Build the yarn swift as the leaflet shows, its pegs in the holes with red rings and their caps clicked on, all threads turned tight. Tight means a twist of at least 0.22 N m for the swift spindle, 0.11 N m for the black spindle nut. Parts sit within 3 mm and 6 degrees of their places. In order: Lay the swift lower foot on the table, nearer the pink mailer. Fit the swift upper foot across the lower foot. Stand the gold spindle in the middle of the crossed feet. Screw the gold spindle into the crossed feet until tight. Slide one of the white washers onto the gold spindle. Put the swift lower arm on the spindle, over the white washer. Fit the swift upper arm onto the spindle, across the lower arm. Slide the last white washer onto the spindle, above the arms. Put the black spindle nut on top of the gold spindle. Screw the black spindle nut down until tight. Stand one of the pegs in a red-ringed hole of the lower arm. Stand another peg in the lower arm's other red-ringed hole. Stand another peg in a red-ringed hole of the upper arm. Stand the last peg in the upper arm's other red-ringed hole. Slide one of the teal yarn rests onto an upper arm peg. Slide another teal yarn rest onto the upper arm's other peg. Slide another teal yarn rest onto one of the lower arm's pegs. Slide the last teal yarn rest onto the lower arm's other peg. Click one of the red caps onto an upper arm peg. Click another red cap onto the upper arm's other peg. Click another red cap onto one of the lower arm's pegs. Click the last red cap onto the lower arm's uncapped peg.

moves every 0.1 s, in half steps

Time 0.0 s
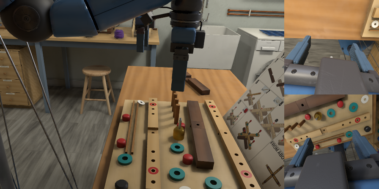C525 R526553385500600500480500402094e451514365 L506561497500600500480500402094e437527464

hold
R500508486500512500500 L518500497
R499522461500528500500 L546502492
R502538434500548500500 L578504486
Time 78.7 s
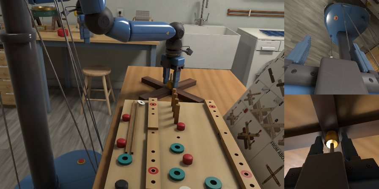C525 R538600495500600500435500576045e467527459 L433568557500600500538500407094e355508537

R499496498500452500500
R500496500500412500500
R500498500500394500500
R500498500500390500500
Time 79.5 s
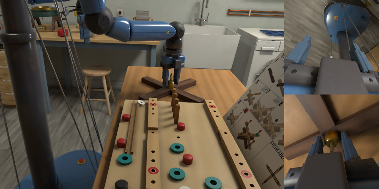C525 R538599495500600500410500457045e467527459 L433568557500600500538500407094e355508537

R501500502500390500500
R500500500500390500500
R500500500500390500500
R500500500500390500500
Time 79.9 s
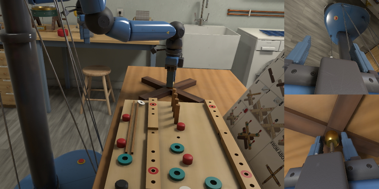C525 R538599495500600500472500404045e467527459 L433568557500600500538500407094e355508537

R500500500500390500500
R500500500500398500460
R500500500500438500460
R500500500500478500460
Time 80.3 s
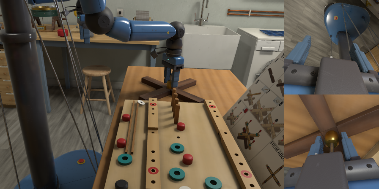C525 R538599495500600500549500413044e468527459 L433568557500600500538500407094e355508537

hold
R500500500500500500467
hold
R500500500500508500500
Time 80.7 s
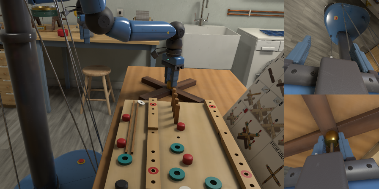C525 R538599495500600500550500414033e468527459 L433568557500600500538500407094e355508537

R500502500500548500500
R500504500500588500500
R500506500500604500500
R500508500500608500500
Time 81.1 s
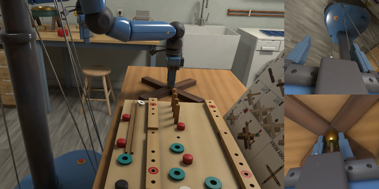C525 R538599495500600500498500400033e468527459 L432568557500600500538500407094e355507537

R500508500500608500500
R500508500500608500500
R500508500500608500500
R500508500500608500500
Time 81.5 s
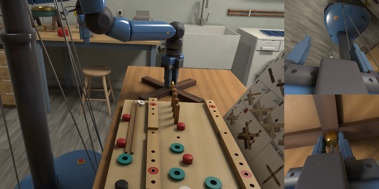C525 R538599495500600500419500441033e468527459 L432568557500600500538500407094e355508537

R500508500500596500500
R500508500500582500500
R500508500500572500500
R500508500500560500500
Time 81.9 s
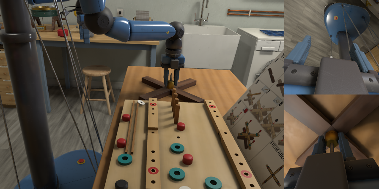C525 R538599494500600500400500492033e467527459 L432568557500600500538500407094e355508537

R500508500500536500500
hold
R500508500
hold
R500508500500504500517
hold
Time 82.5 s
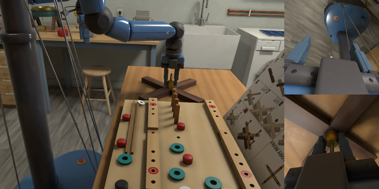C525 R538600495500600500400500506033e467527459 L432568557500600500538500407094e355508537

hold
hold
hold
hold
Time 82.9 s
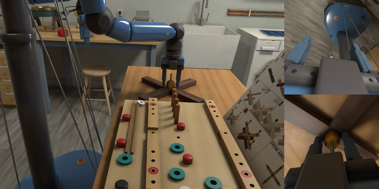C525 R538601495500600500400500507050e467527459 L433568557500600500538500407094e355508537

hold
hold
R498470494501494502500
R497440485501482502500
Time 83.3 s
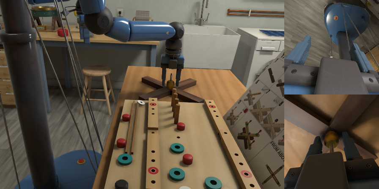C525 R537598494500600500400500505050e467527459 L433568557500600500538500407094e355508537

R491438470502460503500
R483450456503444505500
R485468459503448505500
R486484466502458503496
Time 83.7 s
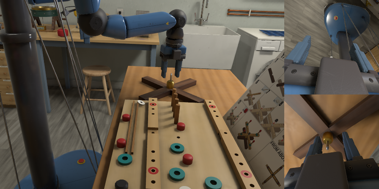C525 R535587486497600502404498471050e462528456 L433568557500600500538500407094e355508537

R477492457502450506500
R462496441505434511500
R445500426509420516500
R429504418510412520500
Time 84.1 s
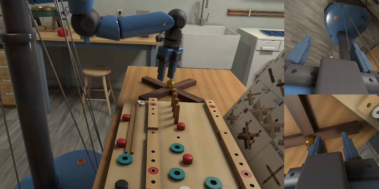C525 R527586474488599503429494429046e456529453 L433568558500600500538500407094e355508537

R418508413514412522500
R414512414516414526500
R424512429516430523500
R444510449513450518500
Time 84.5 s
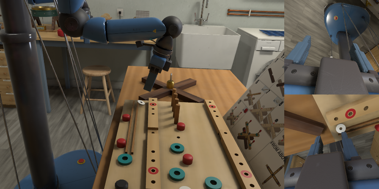C525 R509588455469595502485498401046e448529452 L432568557500600500538500407094e355508537

R469506471507470510500
R489502488501488504500
hold
hold
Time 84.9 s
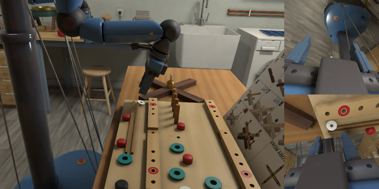C525 R505589452465594501498500400046e446529452 L433568557500600500538500407094e355508537

R498530497500506503506
R495560496500510503500
R496558498501508502500
R499542498
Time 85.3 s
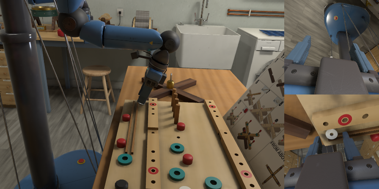C525 R505598451463593503493500400052e448529452 L433568557500600500538500407094e355508537

R500522500
hold
R500500500
R500500500500500500460
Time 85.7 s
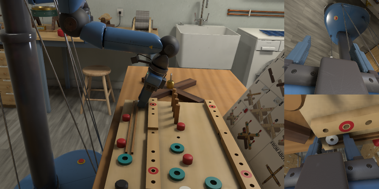C525 R505601451463593503493500400052e448529452 L433568557500600500538500407094e355508537

R500500500500500500460
R500500500500500500460
hold
R500500500500500500460
R500500500500500500469
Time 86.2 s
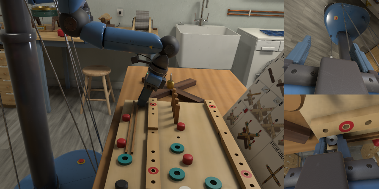C525 R505601451463593503493500400027e448529452 L433568557500600500538500407094e355508537

hold
hold
hold
hold
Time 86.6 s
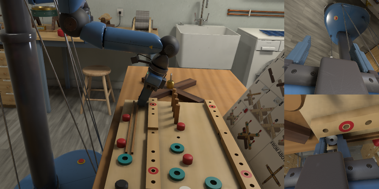C525 R505601451463593503493500400027e448529452 L433568557500600500538500407094e355508537

R507472507500498497500
R517446520501494494500
R538436546505484489500
R557436570507476483500
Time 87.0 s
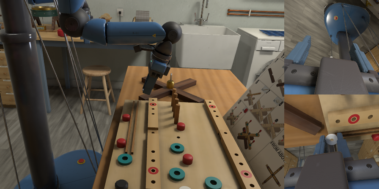C525 R511590458470595502502502400027e449529452 L432568557500600500538500407094e355508537

R564446579506474481500
R561460575506476484500
R548474557505482487500
R534484540505486489500
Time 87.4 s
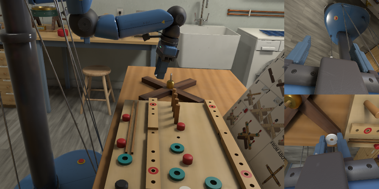C525 R523582473481598501519505402027e456529453 L433568558500600500538500407094e355508537

R535482542503484488500
R547478555502480486500
R562478573502476482500
R569482583502472479500
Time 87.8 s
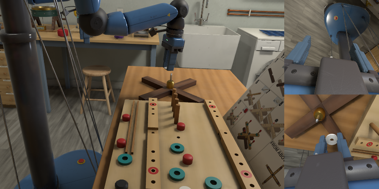C525 R534577487493600500535503407027e463528456 L432568557500600500538500407094e355508537

R556496568500476483500
R536508543500486490500
R517508520501494494500
hold
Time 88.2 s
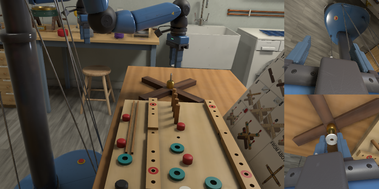C525 R541578496500600500545500410027e470527460 L433568558500600500538500407094e355508537

hold
hold
R493514497504500492500
R486526498507500485500
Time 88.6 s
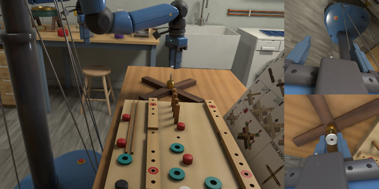C525 R540580495504600502544500410027e467527459 L433568557500600500538500407094e355508537

R485526496507500485500
R490520497506500488500
R494516499506500491500
R497514500504500492500
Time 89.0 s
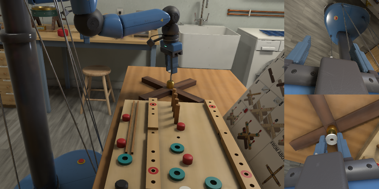C525 R538584495512599506544500410027e460528456 L432568557500600500538500407094e355508537

R500518500
R500518500
R499514498
R497508500
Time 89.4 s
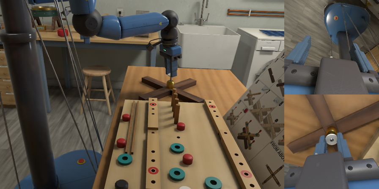C525 R538588494513599507544500410027e458529455 L433568557500600500538500407094e355508537

R501504502498500501500
R504504502498500504500
R504504502495500511500
R504506502491500519500
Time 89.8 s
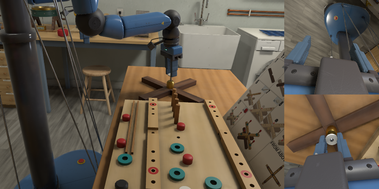C525 R538588495508600504544500410027e461528456 L432568557500600500538500407094e355508537

R503508500491500519500
R500506500494500512500
R500500500496500505500
hold
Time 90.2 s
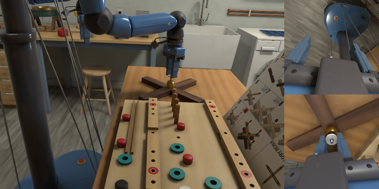C525 R538589495499600499544500410027e467527459 L433568558500600500538500407094e355508537

hold
hold
R500516500
R500530500
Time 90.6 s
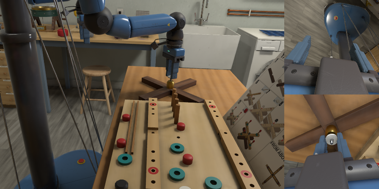C525 R538592495500600499544500410027e467527459 L433568557500600500538500407094e355508537

R500526500
R500516500500500500519
hold
hold
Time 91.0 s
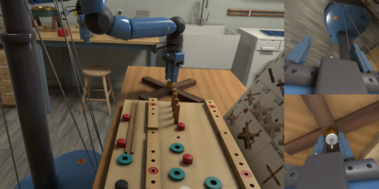C525 R538595495499600499544500410039e467527459 L433568557500600500538500407094e355508537

R500500500
hold
hold
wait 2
R499472496500502500500
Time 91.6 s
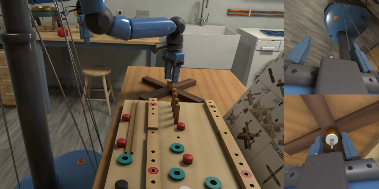C525 R538595495499600499544500410046e467527459 L433568557500600500538500407094e355508537

R496442488500508500500
R489424464502524499500
R481420435500540500500
R475438414500552500500
